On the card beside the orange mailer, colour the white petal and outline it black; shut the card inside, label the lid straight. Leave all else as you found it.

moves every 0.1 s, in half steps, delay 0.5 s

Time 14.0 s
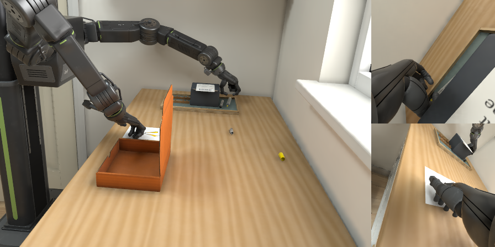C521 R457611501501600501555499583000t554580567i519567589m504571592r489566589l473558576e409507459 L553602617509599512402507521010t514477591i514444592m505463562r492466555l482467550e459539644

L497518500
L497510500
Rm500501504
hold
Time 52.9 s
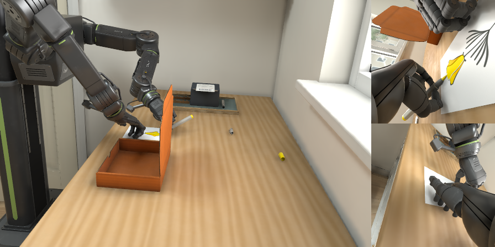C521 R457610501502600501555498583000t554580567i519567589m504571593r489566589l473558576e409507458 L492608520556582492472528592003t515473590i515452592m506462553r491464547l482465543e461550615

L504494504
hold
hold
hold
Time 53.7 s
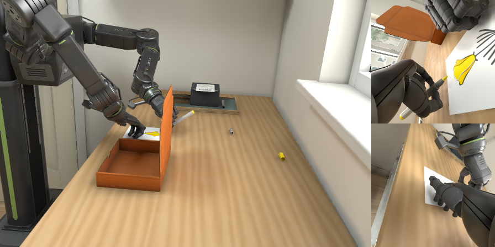C521 R457610501502600501555498583000t554580567i519567589m504571593r489566589l473558576e409507458 L493605521556582492472528592003t515473590i515452592m506462553r491464547l482465543e461548616

L452506506
L458506505
L472506505
L487506502
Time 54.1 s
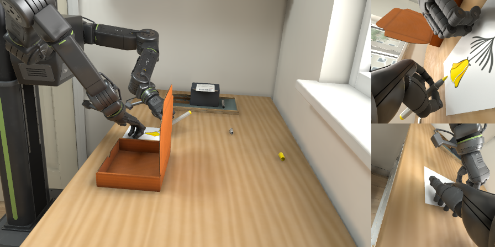C521 R457610501502600501555498583000t554580567i519567589m504571593r489566589l473558576e409507458 L488606521557582492472528592003t515473590i515452592m506462553r491464547l482465543e461549616

L497508500
L500508500
L501506501
L504502504
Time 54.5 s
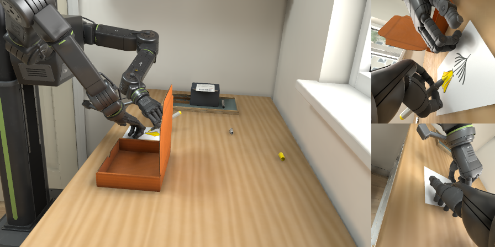C521 R457610501502600501555498583000t554580567i519567589m504571593r489566589l473558576e409507458 L481607522557582492472528592003t515473590i515452592m506462553r491464547l482465543e461550617

L509500505
L512500505
Rm500505504 L516500503
L516500503
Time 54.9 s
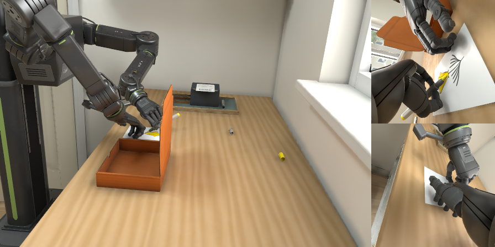C521 R457610501502600501555498583000t554580567i519567589m504571593r489566589l473558576e409507458 L481608522557582492472528592003t515473590i515452592m506462553r491464547l482465543e461551616

L517498502
L517498502
L516498500t501492497i502508496
L516500500
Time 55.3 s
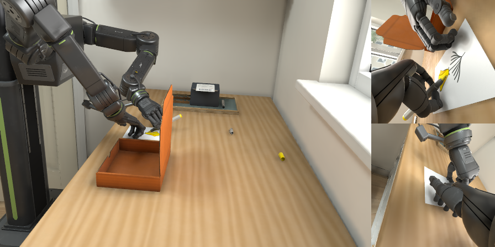C521 R457610501502600501555498583000t554580567i519567589m504571593r489566589l473558576e409507458 L483608522557582492472528592003t515473590i515452592m506462553r491464547l482465543e461551617

L516500500
L516500503
L514498505
L514498505
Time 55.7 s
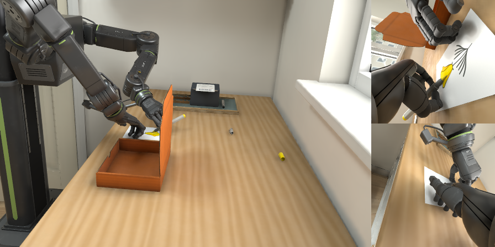C521 R457610501502600501555498583000t554580567i519567589m504571593r489566589l473558576e409507458 L486608522556582492472528592003t515473590i515452592m506462553r491464547l482465543e461550617

L513498506
L510500504e500492503
L506500502
L506500500
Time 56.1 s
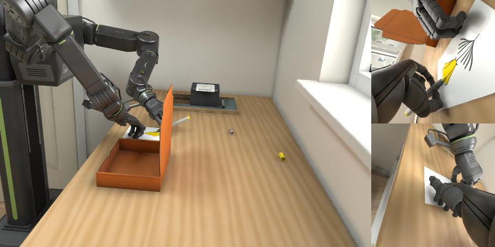C521 R457610501502600501555498583000t554580567i519567589m504571593r489566589l473558576e409507458 L489608523556582492472528592003t515473590i517452592m506462553r491464547l482465543e461550618

L504500496
L504500493
L505500488
L503498487
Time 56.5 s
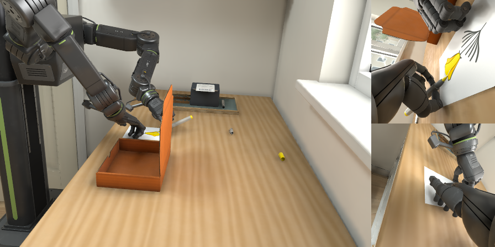C521 R457610501502600501555498583000t554580567i519567589m504571593r489566589l473558576e409507458 L491608523556582492472528592003t515473590i517452592m506462553r491464547l482465543e461549618

L502498489
L499498492
L498494496
L500490500
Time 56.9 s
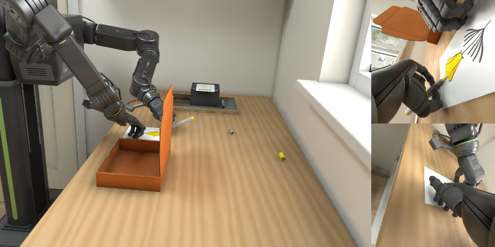C521 R457610501502600501555498583000t554580567i519567589m504571593r489566589l473558576e409507458 L492608522557582492472528592003t515473590i517452592m506462553r491464547l482465543e461550616

L504484504
L509482505
Rm500506504 L507488507
hold
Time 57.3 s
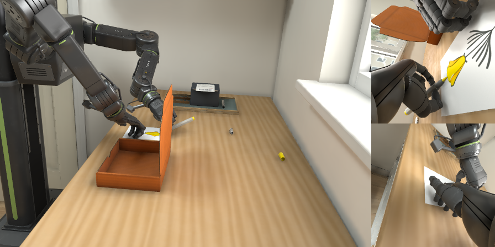C521 R457610501502600501555498583000t554580567i519567589m504571593r489566589l473558576e409507458 L492608520556582492472528592003t515473590i517452592m506462553r491464547l482465543e460550615

Lt502491496
L500498500
hold
L500494500
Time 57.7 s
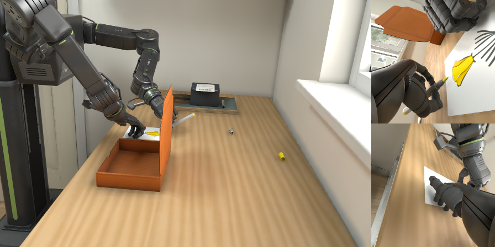C521 R457610501502600501555498583000t554580567i519567589m504571593r489566589l473558576e409507458 L493605520556582492472528592003t515473590i517452592m506462553r491464547l482465543e461548616

L502472504
L509448511499496501500e505456507
L536442535498480509500
L566452558495464517500
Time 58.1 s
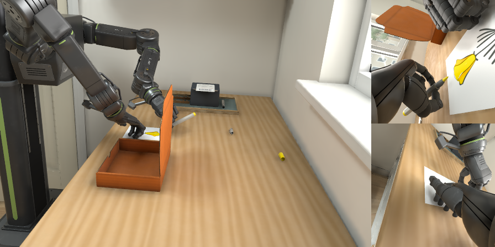C521 R457610501502600501555498583000t554580567i519567589m504571593r489566589l473558576e409507458 L493605520556582492472528592003t515473590i517452592m506462553r491464547l482465543e461548616

L587462577494454522500
Rm500505504 L594468584494450524500
L596470585494450524500e499474526
L596470588493450526500e498474520
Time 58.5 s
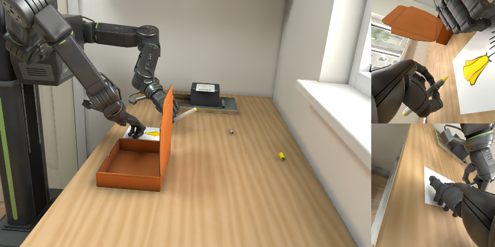C521 R457610501502600501555498583000t554580567i519567589m504571593r489566589l473558576e409507458 L496598523556583494468528590003t515473590i517452592m506462553r491464547l482465543e461542617

L594470586493450523500
L593472588493450523500
L591474591493452523500
L587480595493454520500
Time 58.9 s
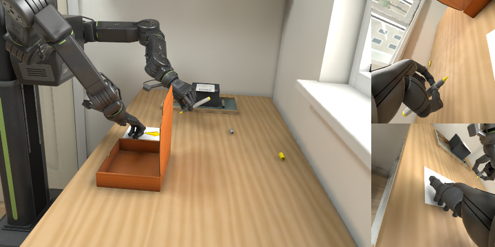C521 R457610501502600501555498583000t554580567i519567589m504571593r489566589l473558576e409507458 L512592537543590505439524575003t515473590i517452592m506462553r491464547l482465543e461537623

L580486603491456519500
L572494609493460517500e499508510
L564502615492464515500e498506517
L555508618492468512500
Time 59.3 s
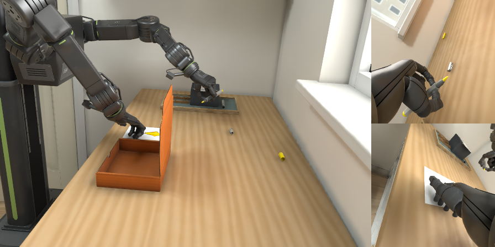C521 R457610501502600501555498583000t554580567i519567589m504571593r489566589l473558576e409507458 L529588554525596511416516552003t515473590i517452592m506462553r491464547l482465543e461535625

L548512620492472509500
L543518621492474509500
L537528613493478507500
L530540596493482507500
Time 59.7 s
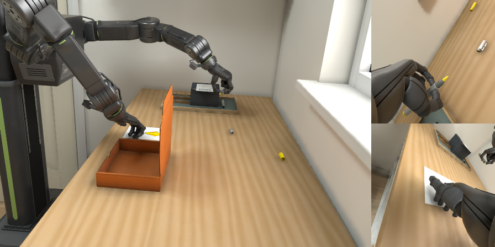C521 R457610501502600501555498583000t554580567i519567589m504571593r489566589l473558576e409507458 L542586573510599511404507528003t515473590i517452592m506462553r491464547l482465543e461536627

L521552564496488504500
L511560533499492501500
L502562513
L500554503
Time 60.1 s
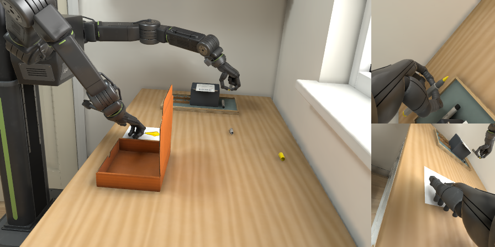C521 R457610501502600501555498583000t554580567i519567589m504571593r489566589l473558576e409507458 L550590594502600506401502511003t515473590i517452592m506462553r491464547l482465543e461540633

L499542501t503491496
L497532500t502493497i500506497
Rm500506504 L497518500t500498499i500502499
Lt499500500i500499500
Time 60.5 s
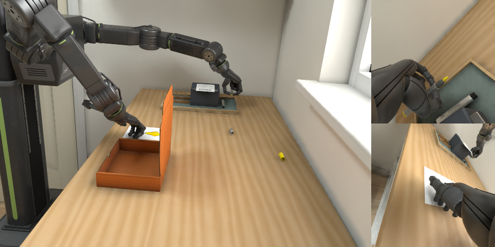C521 R457610501502600501555498583000t554580567i519567589m504571593r489566589l473558576e409507458 L553600603500600504400500505003t515473590i517452592m506462553r491464547l482465543e461546632

Lt499501500
Lt499502500i500498500
L499500501t499503500i500498500
Lt499504500i500497500
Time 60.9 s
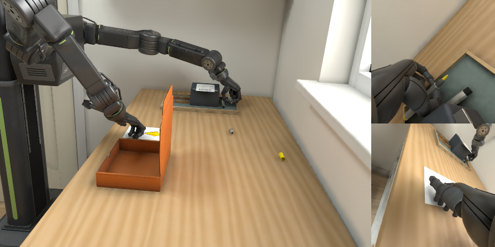C521 R457610501502600501555498583000t554580567i519567589m504571593r489566589l473558576e409507458 L553606603500600505400500505004t516474590i517452592m506462553r491464547l482465543e461550631

Lt500501500i499495500m500501503r500500501l500500501
Lt500499500m500500505r500502505l500502504
Rm500507504 Lt500498500m500500505r500501504l500501503
Li499500500m500500505r500501506l501502504
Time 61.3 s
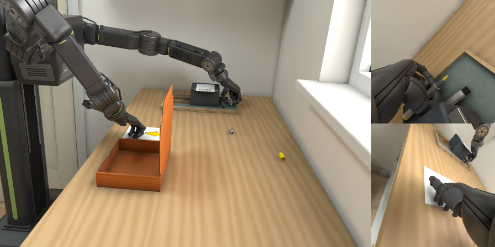C521 R457610501502600501555498583000t554580567i519567589m504571593r489566589l473558576e409507458 L553607603500600505400500505007t515476591i517450592m506462553r491464547l482465543e461550631

Lt500499500i499500499m499501504l500500502
Lm499501503r500501504
Lm500500502r500500502l500500501
Lr500500501
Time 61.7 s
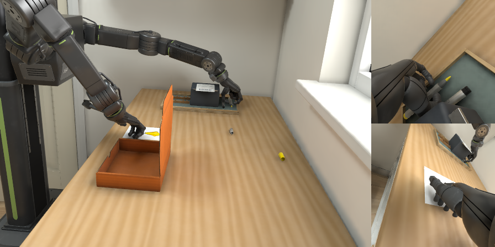C521 R457610501502600501555498583000t554580567i519567589m504571593r489566589l473558576e409507458 L553607603500600505400500505010t515477591i516445592m506463557r491465550l481466546e461550631

Ll501500501
Ll501500501
hold
hold
hold
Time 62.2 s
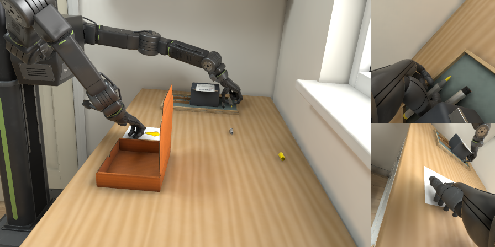C521 R457610501502600501555498583000t554580567i519567589m504571593r489566589l473558576e409507458 L553607603500600505400500505009t515476591i515445591m506463562r491466555l482467549e461550631

L497498500l500501501
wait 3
L497484500
L497470497
L492462488501496501500e503472497
Rm500507505 L487464472503492503500
L482474454506488505500
L478482443507486507500
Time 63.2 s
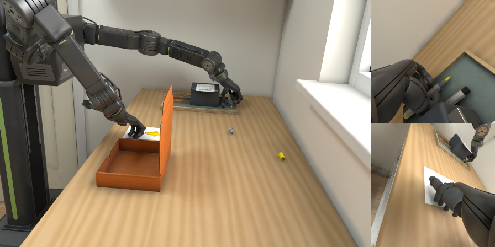C521 R457610501502600501555498583000t554580567i519567589m504571593r489566589l473558576e409507458 L553607603500600505400500505009t515476591i515445591m506463562r491466555l482468550e461550631

L478490440507486507500
L478492446506486505500
Rm501507504 L485494465
hold
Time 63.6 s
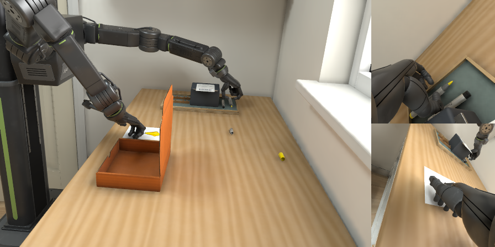C521 R457610501502600501555498583000t554580567i519567589m504571593r489566589l473558576e409507458 L551600599499600506400499502009t515476591i515445591m506463562r491466555l482468550e461545629

hold
hold
L493506505507498498500t500498500i500502500
L489514509515496495500t500498499i500502499
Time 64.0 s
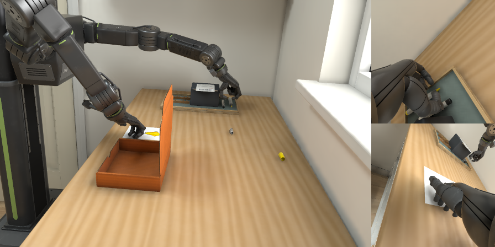C521 R457610501502600501555498583000t554580567i519567589m504571593r489566589l473558576e409507458 L548598589495599510400495493009t515476591i515445591m506463562r491466555l482468550e461544621

Rm500506504 L484520512524494491500t500499500i500502500
L482522514525492490500t500498499i500502499
L485524514519494493500t499500500i500500501
L489526512514496496500t500499499i500502499
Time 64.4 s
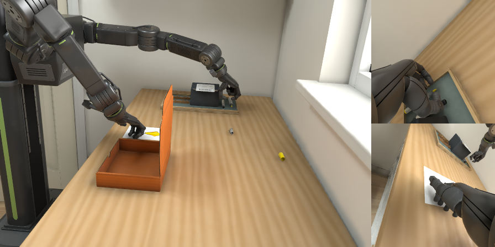C521 R457610501502600501555498583000t554580567i519567589m504571593r489566589l473558576e409507458 L547598588494599510400495492009t515476591i515445591m506463562r491466555l482468550e461544620

L492526512t500501501i500500501
L495524509
Rm499506505 L498522509
Rm499505505 L499520507e500506494
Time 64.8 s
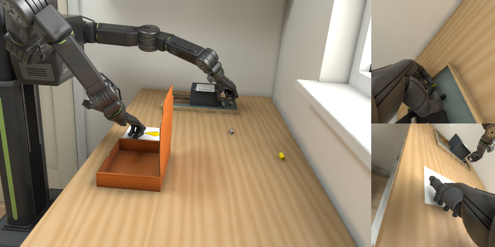C521 R457610501502600501555498583000t554580567i519567589m504571593r489566589l473558576e409507458 L545602591499597523401502488006t515474590i515447591m506463562r491466555l482468550e461544621

hold
L499504501
hold
Rm500505504
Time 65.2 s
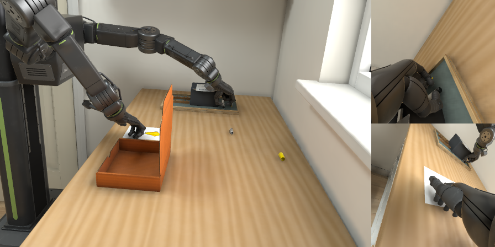C521 R457610501502600501555498583000t554580567i519567589m504571593r489566589l473558576e409507458 L544606592499596528401503487006t515474591i515447592m506463562r491466555l482468550e461546621

L499500501
Lt500497500i500503500
Lt500495500i500505500
Rm501505504 Li501505500
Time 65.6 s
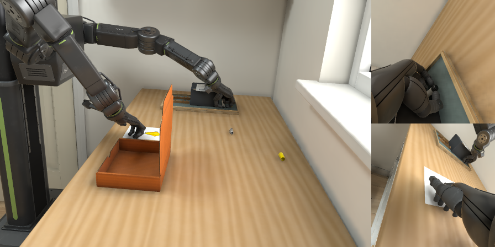C521 R457610501502600501555498583000t554580567i519567589m504571593r489566589l473558576e409507458 L544608593499596528401503487006t515474591i515447592m506463562r491466555l482468550e461546621

Li501505500
Lt500500499i500502499
Lt501498497i501504497m500500498r500500498l501499498
Lm500500497
Lt501495498i501505498r500500497l501500498
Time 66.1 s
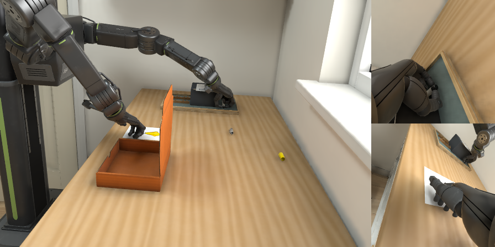C521 R457610501502600501555498583000t554580567i519567589m504571593r489566589l473558576e409507458 L544608593499596528401503487002t514471591i515450592m506463562r491466555l482468550e461546621

Lt500496499i500504499m500500497l500500498
Rm500504504 Lt500498500i500502500r500500498l500500498
Li500502499m500500498r500500498
Lr500499498l500499499
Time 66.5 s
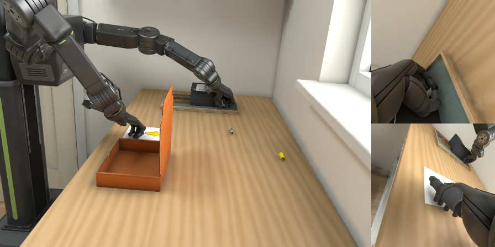C521 R457610501502600501555498583000t554580567i519567589m504571593r489566589l473558576e409507458 L544608593499596528401503487001t515471590i516452591m506463560r491466554l482467549e461546621

Lr500499499
L498500496
Rm500504504 L496498489
L497498482500504500500
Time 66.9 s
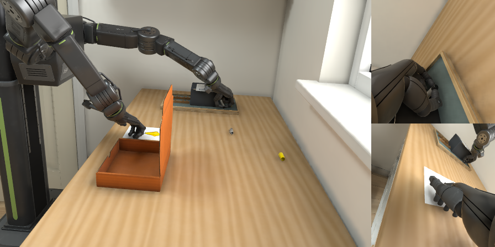C521 R457610501502600501555498583000t554580567i519567589m504571593r489566589l473558576e409507458 L544608593499596528401503487001t515471590i515452592m506463558r492466552l482467546e461546621

L499498480500510500500
L500498479500516500500
L499498477499520501500
L499498477500520503500
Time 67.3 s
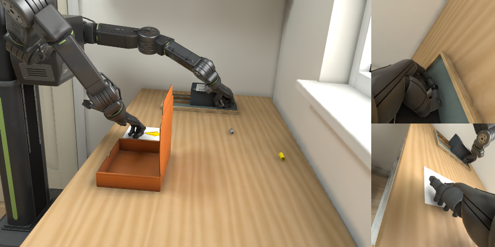C521 R457610501502600501555498583000t554580567i519567589m504571593r489566589l473558576e409507458 L544608592499596528401503487001t515471590i515452592m506463557r492465551l482466546e461546620

Rm499504503 L500500482500518503500
L499500489
hold
hold
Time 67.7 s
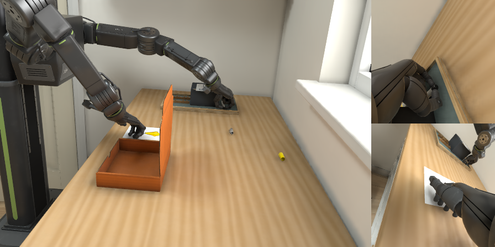C521 R457610501502600501555498583000t554580567i519567589m504571593r489566589l473558576e409507458 L544608588501596528400503495001t515471590i515452592m506463557r492465551l482466546e461546619

R497508500m500503504
hold
hold
Lt500499500i500501500
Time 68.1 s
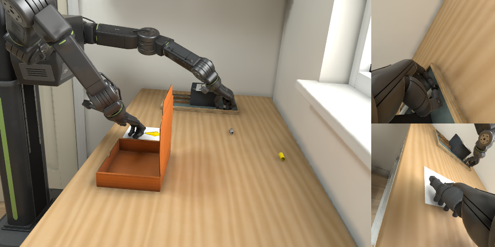C521 R457610501502600501555498583000t554580567i519567589m504571593r489566589l473558576e409507458 L544608585502596528400501503001t515471590i515452592m506463557r492465551l482466546e461547619

Rm501503504 Lt500501500i500499500
hold
Lt500502500i500498500
Lt500503500i500497500
Li499496500m500500501r500500501l500500501
Lt500501500m500500503r500500502
Rm500502505 Lm500500504l500500501
Lr500500502l500500501
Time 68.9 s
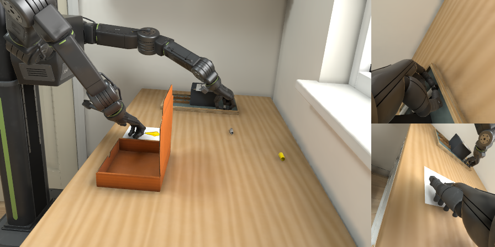C521 R457610501502600501555498583000t554580567i519567589m504571593r489566589l473558576e409507458 L544608585502596528400501503003t515472591i515450592m506463557r492465551l482466546e461547619

Lm500500502l500500501
L501500508r500500502l500500501
L501498517m500500501l500500501
L502498525l500500501
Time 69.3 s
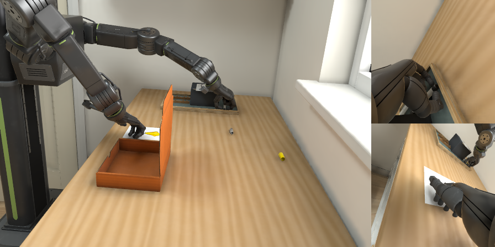C521 R457610501502600501555498583000t554580567i519567589m504571593r489566589l473558576e409507458 L544608585502596528400501503007t515475591i515446592m506463559r492465552l482466547e461547619

L502498528r500501501
L503502524
Rm501503504 L503504521l501501502
hold
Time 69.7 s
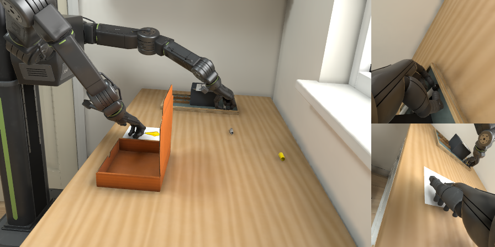C521 R457610501502600501555498583000t554580567i519567589m504571593r489566589l473558576e409507458 L544608587502596528400501503007t515475591i515446592m506463562r492465554l481466548e461547620

Ll501501501
L497500503
Lt500496500i501505500
hold
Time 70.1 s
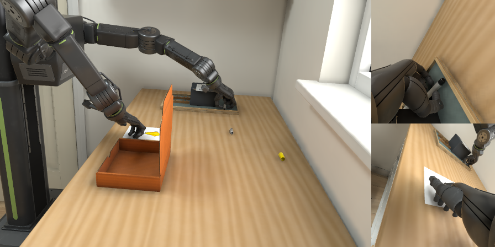C521 R457610501502600501555498583000t554580567i519567589m504571593r489566589l473558576e409507458 L545608591502596528400501503007t515475591i515446592m506463562r492466555l482466549e461546623

Li501505500
Rm500502503 Lt500497500i501505500
Lt500501499i500501499
Lt500499498i500503498m500500499r500500499l500500499
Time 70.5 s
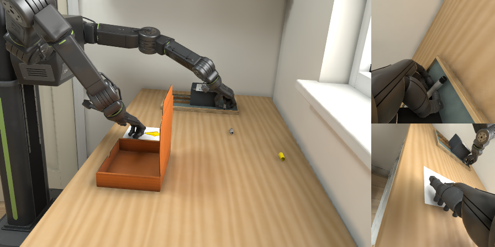C521 R457610501502600501555498583000t554580567i519567589m504571593r489566589l473558576e409507458 L545608592502596528400501503006t515474591i515447592m506463562r492466555l482467550e461546624

Lt500497497i500504497m500500497r500500497l500500498
hold
Lt500497499i500503499m500500497l501500498
Lt500499500i500502500m500500497r500500498l501500498
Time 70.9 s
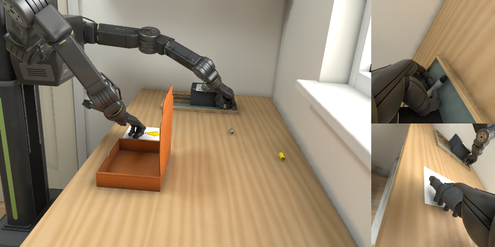C521 R457610501502600501555498583000t554580567i519567589m504571593r489566589l473558576e409507458 L545608592502596528400501503001t515471591i516451592m506463562r492466555l482467550e461546624

hold
Lr500499498l500499499
Rm500502504 Lt500498500
hold
